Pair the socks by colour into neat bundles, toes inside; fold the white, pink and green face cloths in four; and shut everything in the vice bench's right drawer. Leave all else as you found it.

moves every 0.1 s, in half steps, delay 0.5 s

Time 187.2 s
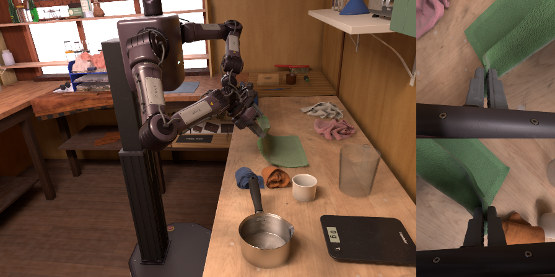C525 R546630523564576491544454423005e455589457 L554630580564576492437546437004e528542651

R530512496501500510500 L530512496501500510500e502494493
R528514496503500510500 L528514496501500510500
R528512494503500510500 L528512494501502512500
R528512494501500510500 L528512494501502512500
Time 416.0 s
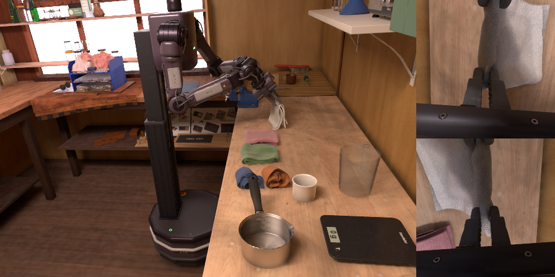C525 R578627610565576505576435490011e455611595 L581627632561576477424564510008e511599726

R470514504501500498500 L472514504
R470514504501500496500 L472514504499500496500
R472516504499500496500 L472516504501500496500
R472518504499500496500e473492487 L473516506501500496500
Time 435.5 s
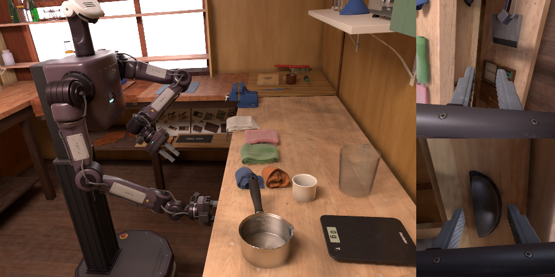C525 R510688486598498483498400500056e380641492 L456654539572565475435575509027e462591619

R506498498
R506498498
R506498500
R506498500
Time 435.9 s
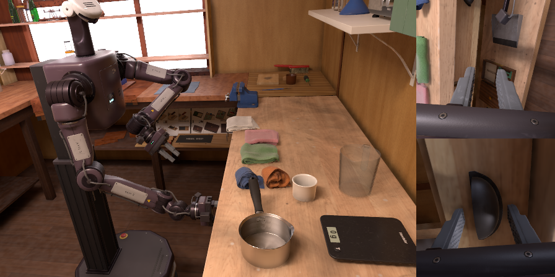C525 R512688485598498483498400500056e382641492 L456654539572565475435575509027e462591619

R506498500
R508498499
R500498500
hold
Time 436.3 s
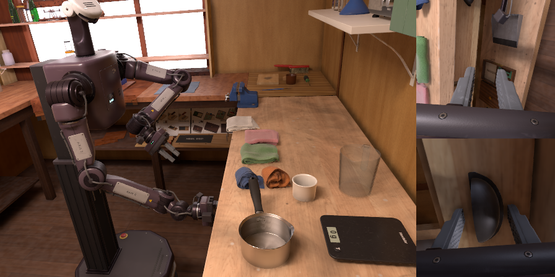C525 R513688485598498483498400500056e384641492 L456654539572565475435575509027e462591619

hold
hold
hold
hold
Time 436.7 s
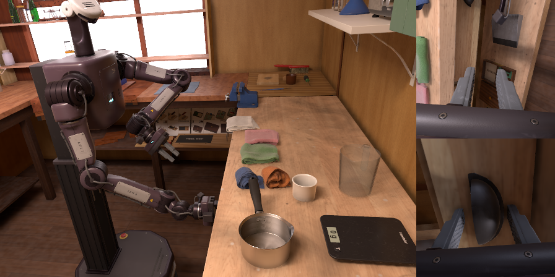C525 R514688485598499482499400500055e385641493 L455654539572565474435576509027e462591619

R496496501
R494496500500500500485
hold
R496496501
hold
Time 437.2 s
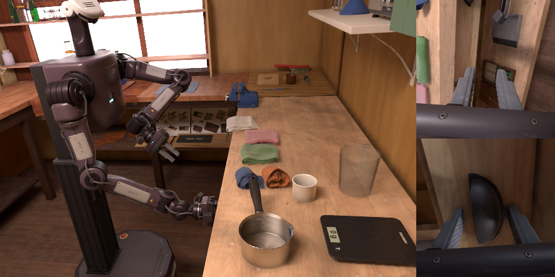C525 R514688485598498483499400500056e385641493 L456654539572565475435575509027e462591619

hold
hold
R498500501500500500460
hold
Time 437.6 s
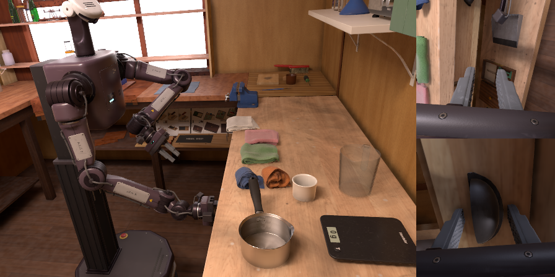C525 R513688485598499483499400500056e384641492 L456654539572565475435575509027e462591619

hold
hold
hold
hold
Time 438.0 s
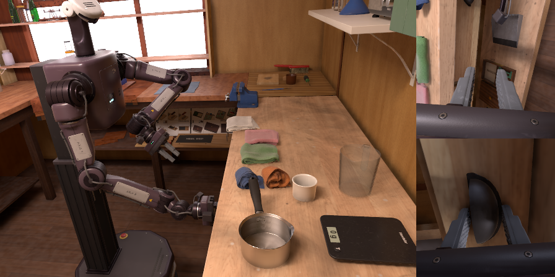C525 R513688485598499483499400500041e384641492 L456654539572565475435575509027e462591619

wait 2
R496502501
R492502503
R488502502
R484502504
R479502506
R472502506
R467502508
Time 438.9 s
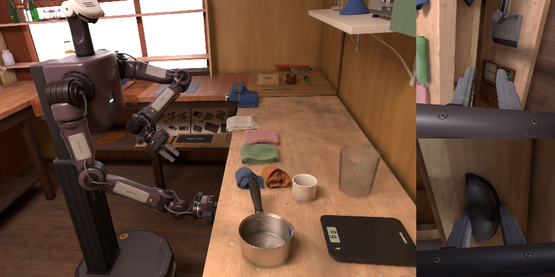C525 R513687485598498482498400500034e383641492 L456654539572565475435575509027e462591619

R464502507
R462502507
R462502507
R462502507
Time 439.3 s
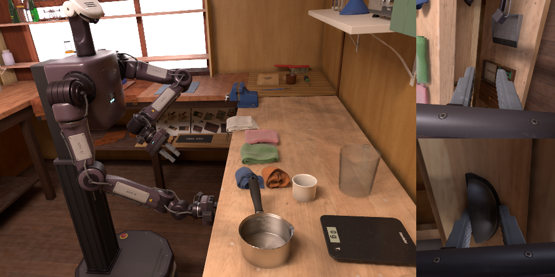C525 R513687485598498482498400500034e383641492 L456654539572565475435575509027e462591619

R464502507
R462502507
R462502507
R464502507
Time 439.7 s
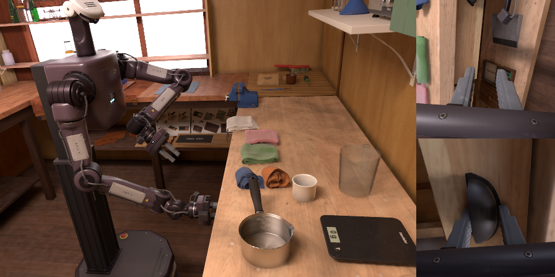C525 R508687486598498482498400500034e377641491 L456654539572565475435575509027e462590619

R468502505
R474502505
hold
hold
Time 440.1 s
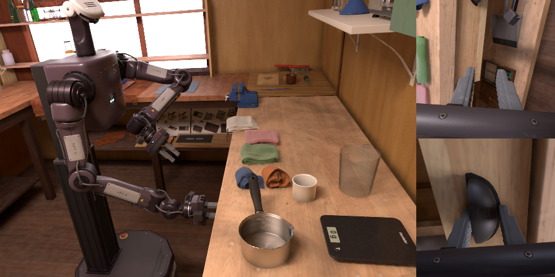C525 R503687487598498482498400500034e373641491 L456654539572565475435575509027e462590619

hold
R482502502
R476502504
R470502505
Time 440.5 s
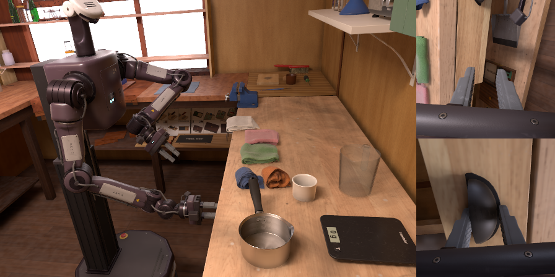C525 R500687487598498482498400500034e370641491 L456654539572565475435575509027e462591619

R462502507
R454502508
R448502508
R446502509
R444502510
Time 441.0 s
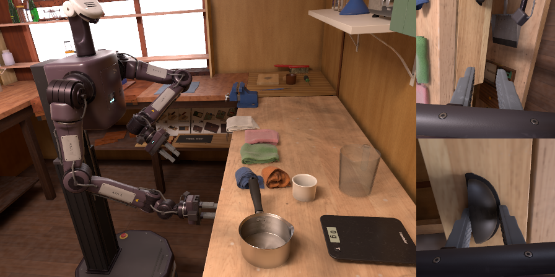C525 R498687488598498482498400500034e369641491 L456654539572565475435575509027e462591619

R444502510
R444502510
R446502509
R446502509
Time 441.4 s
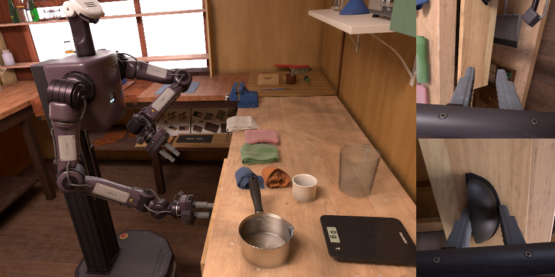C525 R491687489598498482498400500034e362640490 L456654539572565475435575509027e462591619

R443502508
R443502508
R443502508
R445502507
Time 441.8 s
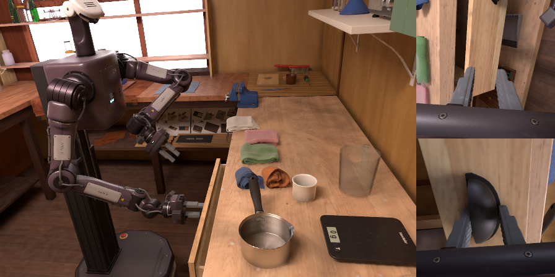C525 R482687491598498482498400500034e355638490 L456654539572565475435575509027e462591619

R445502507
R443502508
R443502508
R443502508
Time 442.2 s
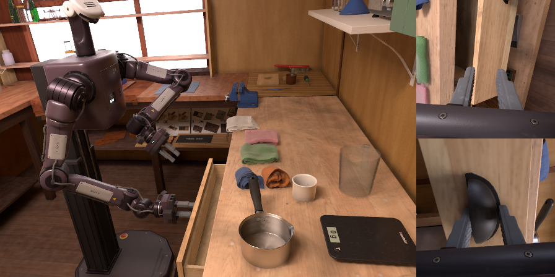C525 R474687492598498482498400500034e350637490 L456654539572565475435575509027e462591619

R445502507
R445502507
R443502506
R443502506
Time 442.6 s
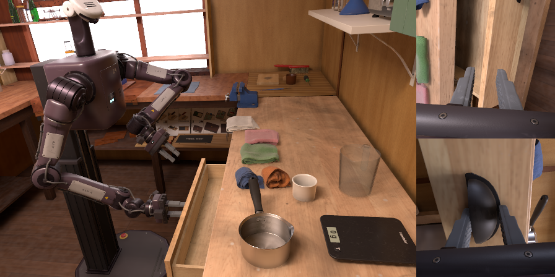C525 R464687494598498483498400500034e343633490 L456654539572565475435575509027e462591619

R447502506
R453502504
R459502504
R465502502
